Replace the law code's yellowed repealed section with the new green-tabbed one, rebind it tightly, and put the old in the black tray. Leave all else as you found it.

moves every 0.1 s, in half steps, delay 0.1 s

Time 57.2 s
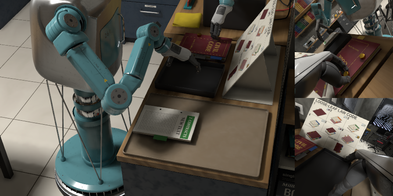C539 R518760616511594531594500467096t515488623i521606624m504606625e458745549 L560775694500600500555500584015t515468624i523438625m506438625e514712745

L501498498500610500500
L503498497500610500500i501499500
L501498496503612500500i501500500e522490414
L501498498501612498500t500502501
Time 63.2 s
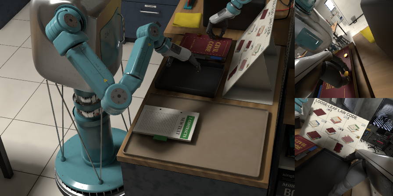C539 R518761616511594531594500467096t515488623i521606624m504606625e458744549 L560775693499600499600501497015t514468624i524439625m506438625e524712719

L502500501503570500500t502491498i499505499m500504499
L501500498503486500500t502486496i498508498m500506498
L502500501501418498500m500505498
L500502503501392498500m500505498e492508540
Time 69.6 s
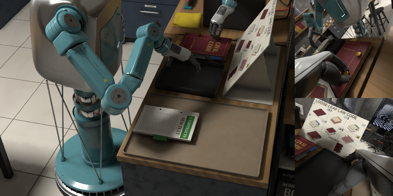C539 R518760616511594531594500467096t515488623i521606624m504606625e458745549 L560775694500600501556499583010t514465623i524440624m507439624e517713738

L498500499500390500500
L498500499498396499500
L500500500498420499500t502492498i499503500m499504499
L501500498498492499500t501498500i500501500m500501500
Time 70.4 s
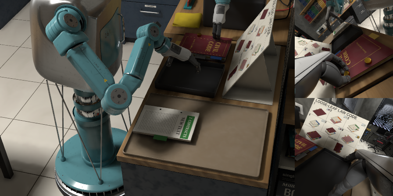C539 R518761616511594531594500467096t515488623i521606624m504606625e458745549 L561775694500600501526499597014t515466624i524438625m507438625e508712752

L500500497499614502500e559504393
L500498497499614502500
L500498497502614501500e542488394
L500498497502612501500
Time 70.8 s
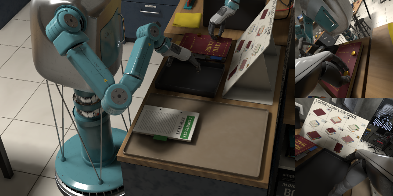C539 R518761616511594531594500467096t515488623i521606624m504606625e458745549 L561775694500600499588500547014t515467624i524438625m507438625e520714731

L500496497502612501500t500502501i500500501m500501501
L498496499502614501500t501500500i500499500m500500501
L500496497499604502500t501494498i500502499m500502499e508478475
L500498500502530501500t501487496i499506498m500506497
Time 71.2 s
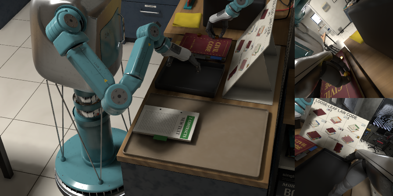C539 R518760616511594531594500467096t515488623i521606624m504606625e458745549 L561775693500600500595500467015t515468624i524438625m507438625e525712716

L500500500502444501500t501486496e499496502
L499500502500400500500t501488497i499506499m499506498
L499500502500390500500
L499500502500388500500
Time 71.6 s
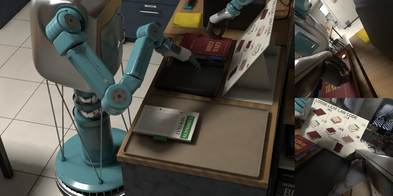C539 R518761616511594531594500467096t515488623i521606624m504606625e458745549 L561774693500600500600500505010t515465624i524440625m506439624e525710717

L499500502500388500500
L499500502500388500500i499505498m500504498
L497500500500390500500e450496607
L498500499500390500500
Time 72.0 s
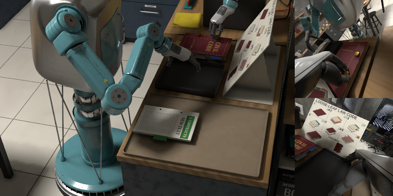C539 R518760616511594531594500467096t515488623i521606624m504606625e458745549 L561774694500600501564499577010t515465624i524440625m506440624e519712736

L498500499498390499500
L498500499498394499500e439480579
L500500500498400499500m500504499
L500500500498452499500t501495498i500502499m500502499
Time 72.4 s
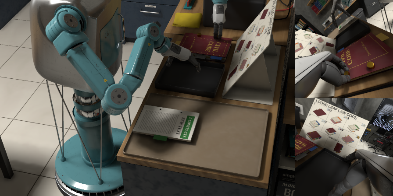C539 R518760616511594531594500467096t515488623i521606624m504606625e458745549 L560774694499600502490498599010t515465624i524440625m506440624e506709756

L501500498497532500500t500501500i499500500m500500499
L503502500499586502500i500499500m500499500
L501502498499606502500t500502500i500499500
L501500498499612502500m500499500
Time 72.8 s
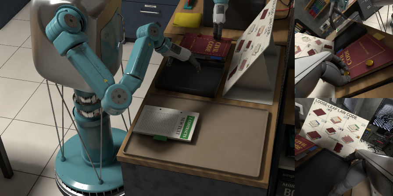C539 R518761616511594531594500467096t515488623i521606624m504606625e458745549 L560775694500600501516499599013t516467624i524438625m506439624e507710754

L501500498499612502500m500499500
L501498498499612502500e556498390
L498498499502612501500
L501498498503612500500m500501500
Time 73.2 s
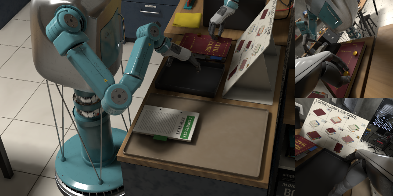C539 R518760616511594531594500467096t515488623i521606624m504606625e458745549 L561775694500600499583501555015t516468624i524438625m506438624e519713734

L501498498502612501500i500501500
L500498497502612501500t499502501i500503501m500503501e515486439
L500498497501612498500t500497499i499500500m501500500
L500498500503572500500t500491498i499503499m500502499
